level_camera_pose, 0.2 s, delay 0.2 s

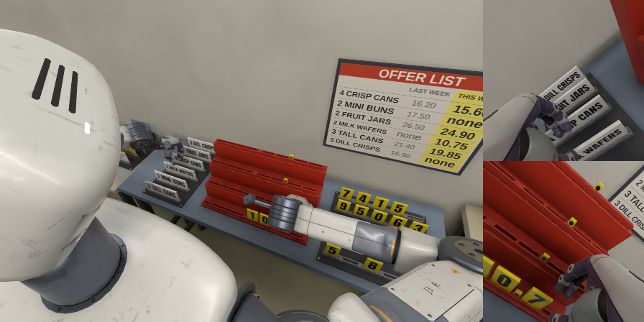R 99 668 446, 1 100 4, 45 -4 89, 25, tips 15 26 125, 24 67 126, 6 67 125, -10 40 62, -22 40 57. L -317 667 763, 1 100 3, -45 3 -89, 25, tips 15 -27 124, 24 -68 125, 6 -67 125, -10 -40 66, -21 -39 60. Base. Camera 1571, -5 67 74, 100 8 0
R525667362501600504545496589025t500500500i500500500m500500500r500500500l500500500 L421667441501600503455503411025t500500500i500500500m500500500r500500500l500500500 B500500500

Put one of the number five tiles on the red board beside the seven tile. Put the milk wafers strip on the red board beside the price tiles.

R546667350501600504544496590027i500501500m500501500r500500503l500499503 L421667441501600503455503411026i500501500l500500501
